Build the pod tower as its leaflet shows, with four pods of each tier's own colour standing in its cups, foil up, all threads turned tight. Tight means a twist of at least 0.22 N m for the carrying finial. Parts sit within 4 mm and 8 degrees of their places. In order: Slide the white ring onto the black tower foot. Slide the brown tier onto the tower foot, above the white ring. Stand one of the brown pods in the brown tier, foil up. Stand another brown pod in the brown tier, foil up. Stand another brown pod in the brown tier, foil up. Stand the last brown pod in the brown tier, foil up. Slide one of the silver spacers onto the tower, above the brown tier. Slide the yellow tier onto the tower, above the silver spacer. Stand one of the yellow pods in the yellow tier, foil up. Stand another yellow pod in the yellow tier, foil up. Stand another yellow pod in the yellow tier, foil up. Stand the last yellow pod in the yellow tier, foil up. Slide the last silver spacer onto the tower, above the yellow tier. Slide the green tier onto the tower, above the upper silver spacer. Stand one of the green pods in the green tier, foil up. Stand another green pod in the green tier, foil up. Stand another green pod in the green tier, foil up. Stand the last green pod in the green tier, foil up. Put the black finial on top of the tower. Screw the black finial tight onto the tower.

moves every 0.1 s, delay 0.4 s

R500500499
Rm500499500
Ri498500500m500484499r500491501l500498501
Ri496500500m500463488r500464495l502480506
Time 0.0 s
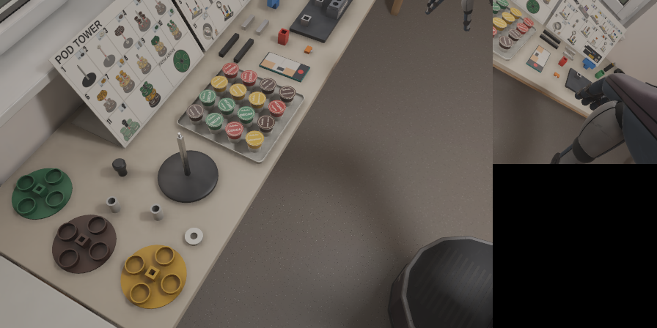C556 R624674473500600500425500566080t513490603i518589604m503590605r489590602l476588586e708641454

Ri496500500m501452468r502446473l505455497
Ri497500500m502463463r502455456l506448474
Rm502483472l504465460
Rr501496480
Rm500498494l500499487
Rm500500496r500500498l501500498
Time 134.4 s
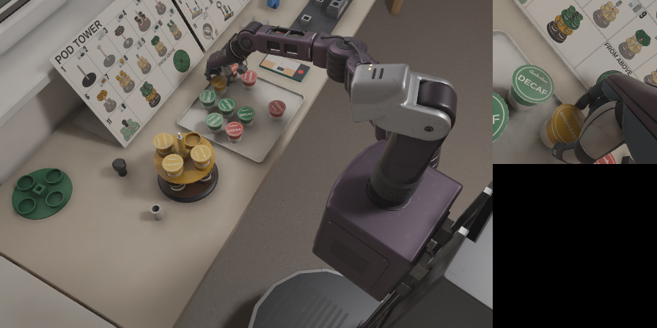C556 R482736482500600500403500526026t513512604i513564606m506537560r492533553l482533548e560680443

R489472450500503500500
R487482443500503500500t501510499m500500498r500500498l500501498
R487487441500503500500e498488500
R486489440500503500500e492489499
R487489441499503500500m500501498r500501499l500501499e488491498
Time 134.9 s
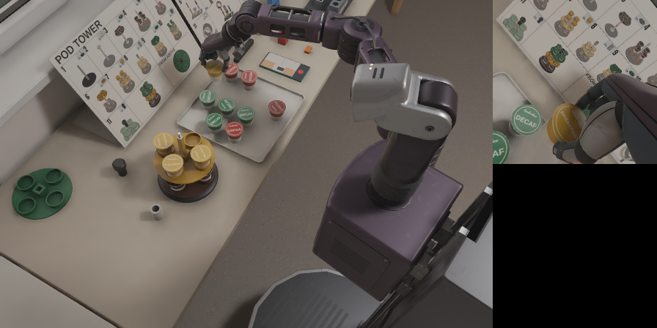C556 R480714472500600501404499528024t513513604i513564605m506537556r492533550l482533545e565668446

R487489440499503500500e481493496
R487489441500503500500e476492494
R487491441500504500500e474493493
R488497449r499501499l500501499e474496492
R491507462500502501500
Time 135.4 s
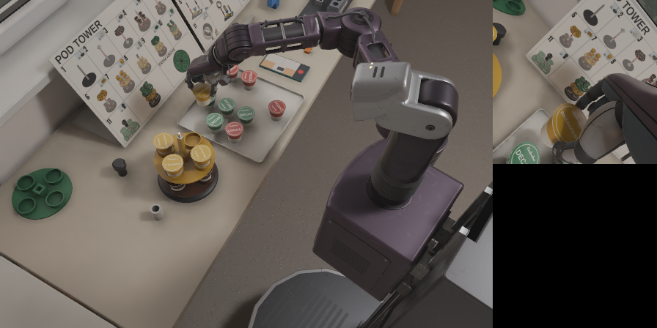C556 R473708444499600501406499533025t513513604i513564605m506537553r492534548l482534544e563663446

R496511478500501500500
R499507490
R500501497r500501500
hold
hold
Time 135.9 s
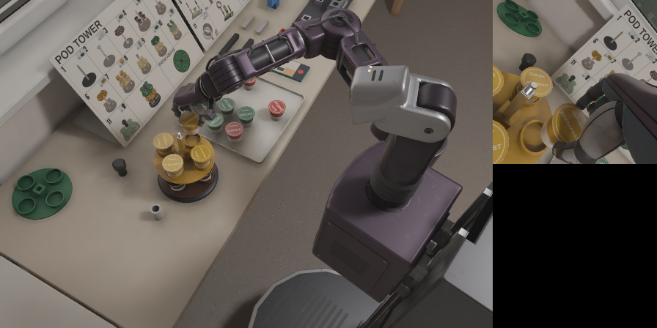C556 R468707420499600502407498538025t513513604i513564605m506538553r491535547l482535543e552660443

R501505498499500500500
R501511497498500500500
R501514498
R501514499
R500512499
R500510498
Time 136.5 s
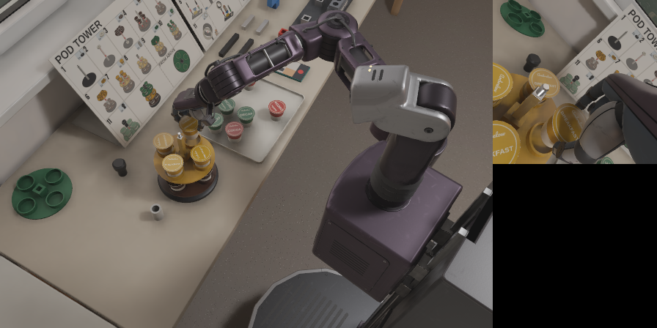C556 R468709419499600501407499538025t513513604i513564605m506538553r491536547l482535543e550662442

hold
R500501499
hold
hold
hold
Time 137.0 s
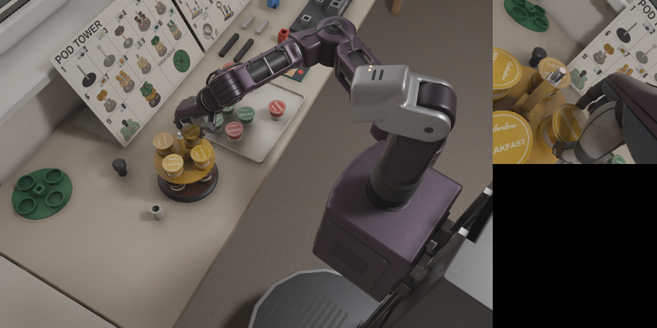C556 R468716419499600499407500538025t513513604i513564605m506538553r491536547l482535543e550666442

Rt500508499i500492499
Rt500503500i500497500
Rt500499500i500501500
Rt500497500i500503500
Rt500495500i500505500
Rt500491500i500509500m500499504r500500503l500499503
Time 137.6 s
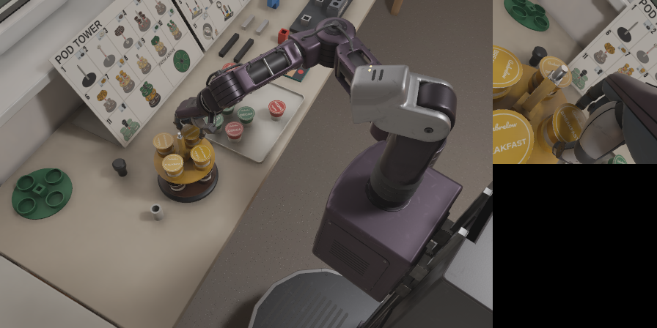C556 R468716419499600499407499538025t513513604i512564605m506538553r491536547l482535543e550666442

Rt500493500m500498506r500499503
Rt500496500m500499507r500500504l501498505
Ri500501500m500500505r500500503l500499502
Rt500501500m500500504r500500503l501498503
hold
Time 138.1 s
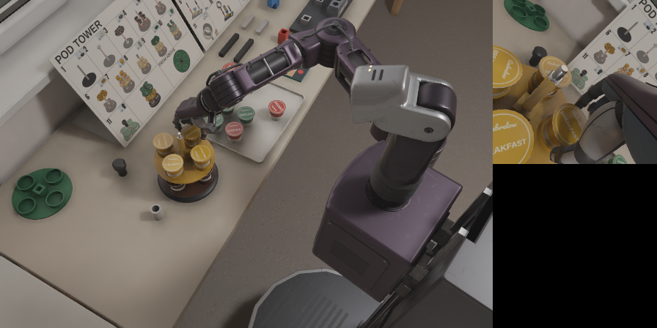C556 R468716419499600499407499538036t513506604i512572605m506537554r491535549l482535544e550666442

Rr500500502l501499502
hold
Rr500500501
Rl500501501
Rr500499501
R501492498t500505500i500495500
R502479498r500499501
R510469495498495500500t500505500i500495500
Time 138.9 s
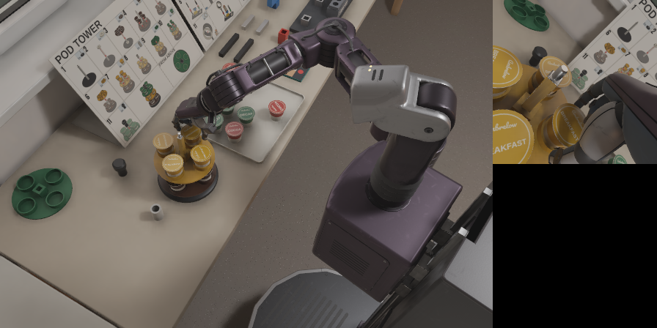C556 R468716419499600499407499538038t513504604i512575605m506536562r492535554l482532549e550666442

R524467490494489499500t500504500i500495500
R538470486491483499500t500504500i500495500e540484511
R546476484490480498500t500499500i500499500
R548479482489478498500t500504500i500495500
R547482481488478498500t500502500i500499500
R542484483489480498500t500505500i501495500
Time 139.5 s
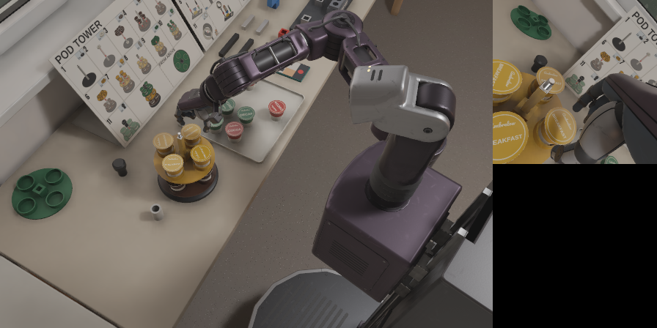C556 R472706417499600496405501531030t513510604i512569605m506536562r492534555l482533550e555661444

R534487486491484498500t500501500i500501500
R522492491494489499500
R510496495
hold
hold
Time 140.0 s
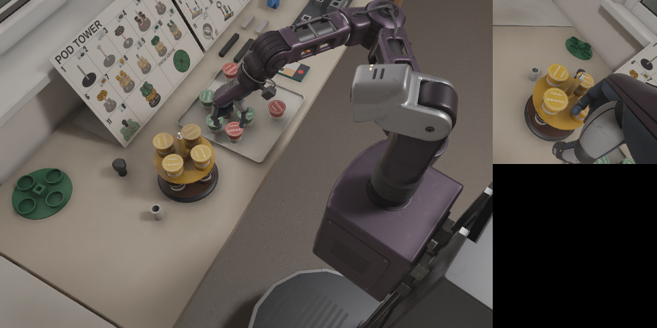C556 R495696409506598479400505497024t513513604i513564605m506536562r492534555l482533550e576659447

hold
hold
hold
R500500499
R500501499
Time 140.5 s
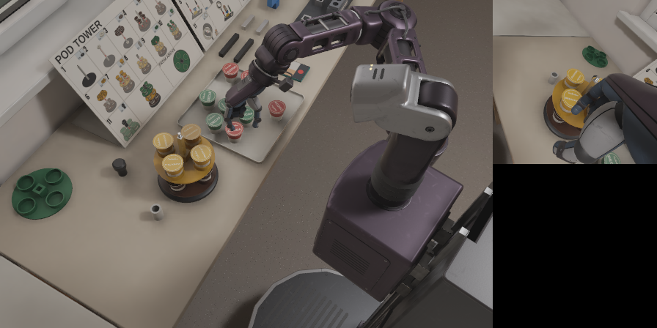C556 R501694406509596475401506487024t513514604i513565605m506536562r492534555l482533550e581659447

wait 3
B500499502
B502496508
B504492518
B506488528
B507484538
B509480546
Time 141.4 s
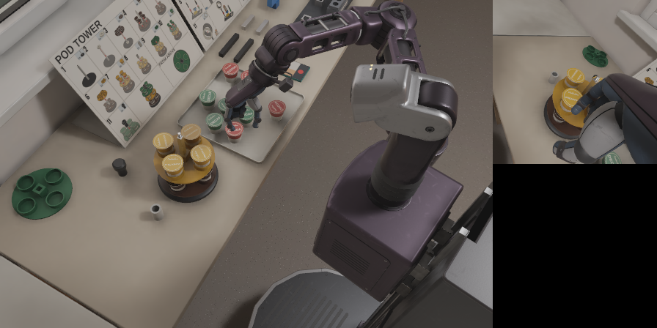C556 R501694406509596475401506487024t513514604i513565605m506536562r492534555l482533550e581659447

B511476554
B514473562
B515470569
B516468574
B517466579
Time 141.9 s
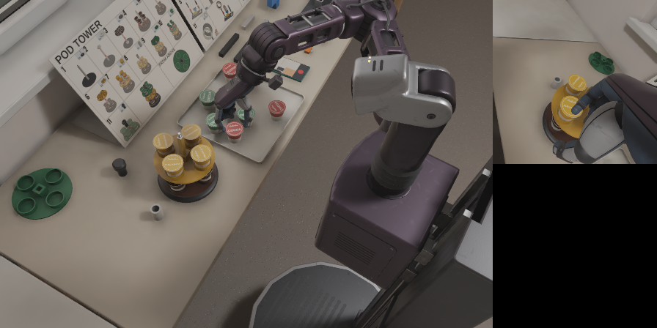C556 R494694406512596476403506477024t513514604i513565605m506536562r492534555l482533550e570659455

B519465582
B519464585
B519464586
B519464585
B519464585
